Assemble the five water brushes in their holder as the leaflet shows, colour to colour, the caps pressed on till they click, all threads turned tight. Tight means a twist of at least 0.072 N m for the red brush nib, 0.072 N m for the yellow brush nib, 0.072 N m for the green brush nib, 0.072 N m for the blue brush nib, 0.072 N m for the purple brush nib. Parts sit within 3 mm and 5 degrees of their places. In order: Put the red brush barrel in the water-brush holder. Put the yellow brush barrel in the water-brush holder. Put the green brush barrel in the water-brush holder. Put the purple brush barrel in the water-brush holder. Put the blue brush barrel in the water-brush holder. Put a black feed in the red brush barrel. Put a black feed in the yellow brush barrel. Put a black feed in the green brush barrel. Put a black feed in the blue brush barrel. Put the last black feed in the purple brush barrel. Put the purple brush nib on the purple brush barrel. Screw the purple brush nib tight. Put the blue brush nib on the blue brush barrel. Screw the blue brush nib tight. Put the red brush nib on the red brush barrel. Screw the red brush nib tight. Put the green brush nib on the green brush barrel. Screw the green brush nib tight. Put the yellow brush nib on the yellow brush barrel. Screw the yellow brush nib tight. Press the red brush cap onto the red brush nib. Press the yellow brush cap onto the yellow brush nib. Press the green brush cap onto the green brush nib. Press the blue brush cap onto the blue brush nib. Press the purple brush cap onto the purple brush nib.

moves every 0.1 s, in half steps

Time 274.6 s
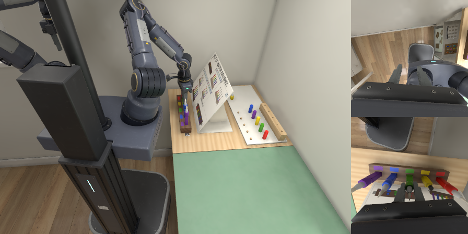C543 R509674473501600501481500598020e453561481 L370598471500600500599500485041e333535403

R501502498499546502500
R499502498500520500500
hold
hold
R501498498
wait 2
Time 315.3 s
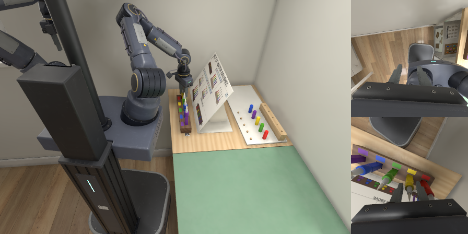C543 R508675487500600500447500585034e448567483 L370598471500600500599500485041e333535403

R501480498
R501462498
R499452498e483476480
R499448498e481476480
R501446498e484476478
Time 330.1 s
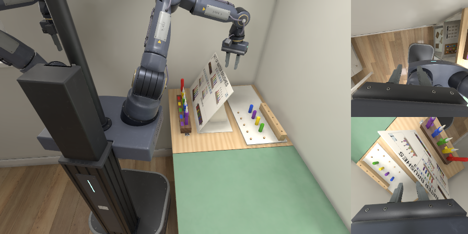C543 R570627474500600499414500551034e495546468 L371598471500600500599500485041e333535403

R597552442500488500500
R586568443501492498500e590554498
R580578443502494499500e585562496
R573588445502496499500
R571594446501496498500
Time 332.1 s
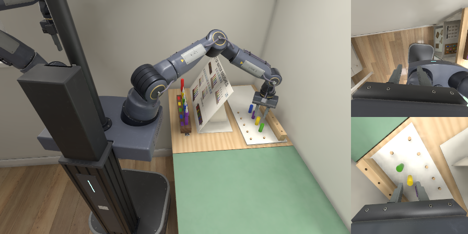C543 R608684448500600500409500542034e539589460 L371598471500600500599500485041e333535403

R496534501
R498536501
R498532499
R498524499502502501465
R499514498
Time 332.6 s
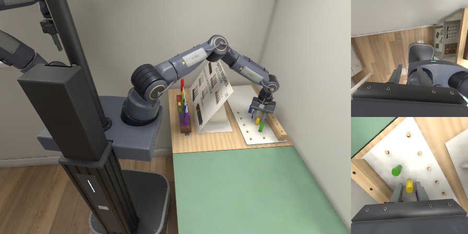C543 R608692448499600500409499542034e541594460 L371598471500600500599500485041e333535403

R499506498501500498500
R498500499
hold
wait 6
R496496499
hold
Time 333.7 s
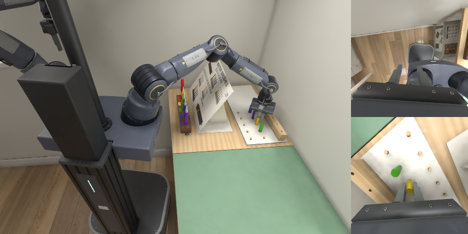C543 R608693448500600500409500542018e541594460 L371598471500600500599500485041e333535403

hold
hold
R496476499
R493452502
R480424511502500501500
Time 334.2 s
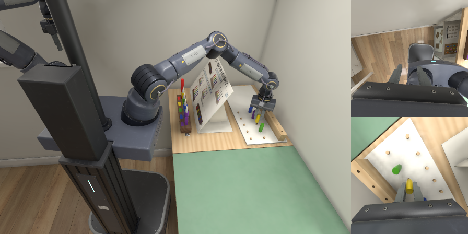C543 R607686449500600500409500542018e540591460 L371598471500600500599500485041e333535403

R463406520504502499500e458420523
R448392528505502497500e442406526
R442390533505502497500e433404521
R440388534504502499500
R435388535504504499500
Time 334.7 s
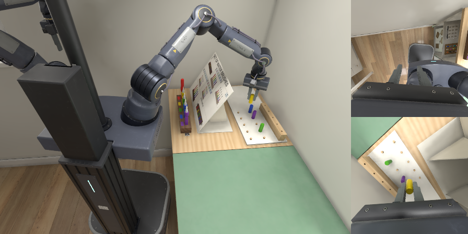C543 R593658457503600505410500544018e525566465 L371598471500600500599500485041e333535403

R433390534505504497500
R433390536505506497500
R430394537504510499500e411428492
R426394538502514501500e406438492
R422404537500520500500e402450493
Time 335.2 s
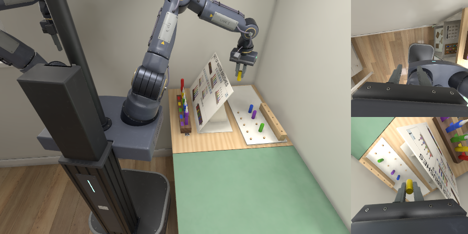C543 R574630467505599508414500552018e501545463 L371598471500600500599500485041e333535403

R418414538499528502500e400464499
R410442533496538505500
R403474531492546506500
R390506532492542506500
R383528534494532506500
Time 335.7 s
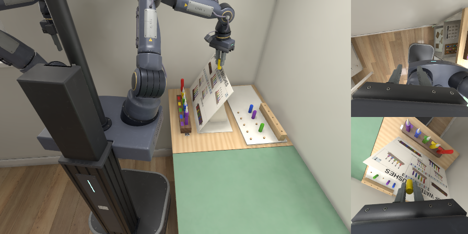C543 R548622476504600503437500577018e475541466 L371598471500600500599500485041e333535403

R379544532496520505500
R382552531497512503500
R387558528499506504500
R389564527499502504500
R398570526e426532503
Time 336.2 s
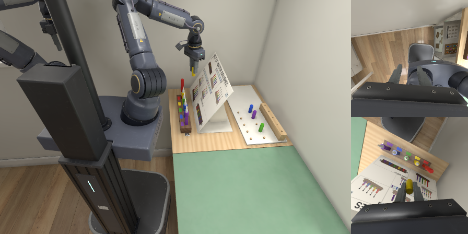C543 R518637484501600500443500582018e450547468 L371598471500600500599500485041e333535403

R414576522499500502500e439536509
R443570514
R469558505
R489532501
R499510498
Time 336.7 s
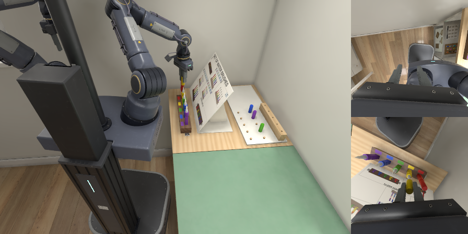C543 R507652487500600500444500583018e441554471 L371598471500600500599500485041e333535403

hold
hold
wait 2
R502500499
hold
R502500499
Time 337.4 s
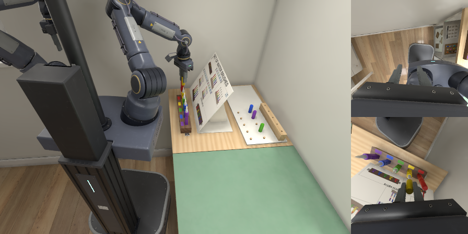C543 R507652487500600500444500583018e442554471 L370598471500600500599500485041e333535403

hold
hold
hold
R501512498
R501526496499500502500
R499534496
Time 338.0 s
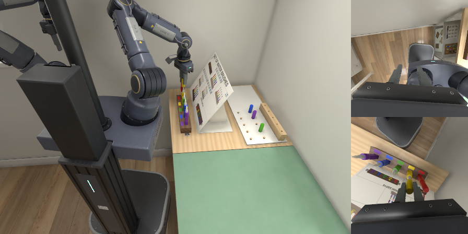C543 R508655487499600500443500582018e443555473 L370598471500600500599500485041e333535403

R501534498
R501530498
R501528496
R501524498
R501522498
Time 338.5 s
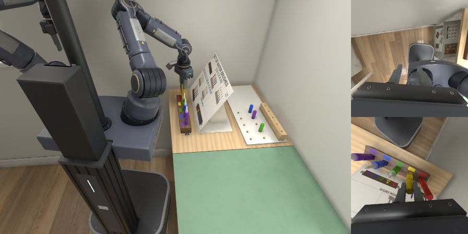C543 R508663487499600500444500583018e446558477 L370598471500600500599500485041e333535403

R501518498
R499516498
R499516498
R501520498
R501520498
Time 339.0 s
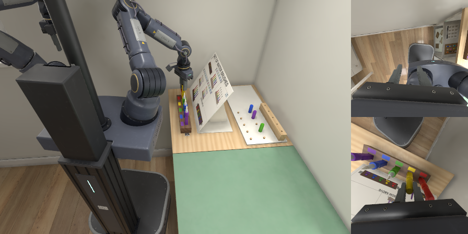C543 R508665487500600500443500582018e447559478 L370599471501600500599500485041e333535403

hold
R501510498
R501500498e494506500
R501492498e492500498
R499484498
R499484498
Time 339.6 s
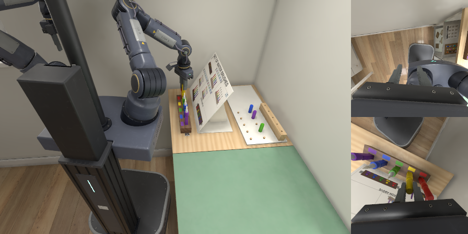C543 R508663487500600500444500583018e446559477 L371598472500600500599500485041e333535403

hold
hold
hold
R501508498
R501514498500500500513
R501512498
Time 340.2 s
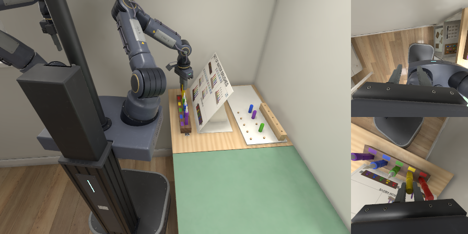C543 R508664487500600500444500583018e446559477 L370598471500600500599500485041e333535403

hold
hold
R501496498
R501480498
R501462498
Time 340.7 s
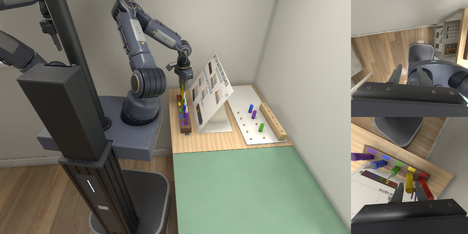C543 R508663487500600500444500583031e445559477 L371598472500600500599500485041e333535403

R501448496499500502500
R509442492499500502504
R531434482496500505500
R557426469493498508500
R580428457492498512500
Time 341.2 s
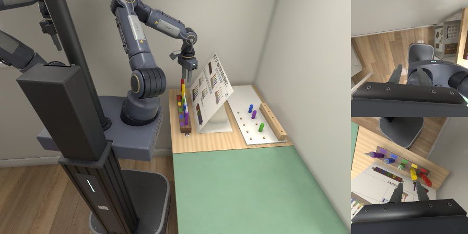C543 R514647484496600497443500582035e449551472 L370599471500600500599500485041e333535403

R590436450492498514500e589480508
R598440446490498514500
R600446447490498514500
R602452445492498512500
R605456442493496508500
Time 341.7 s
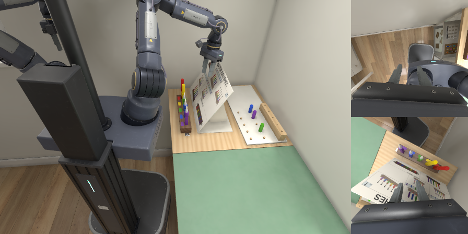C543 R539632471484598489442500581035e475547473 L371598471500600500599500485041e333535403

R605464442496496505500
R605476444499494502500
R610490441504492495500
R610506441507490490500
R607528443513488483500e578520478
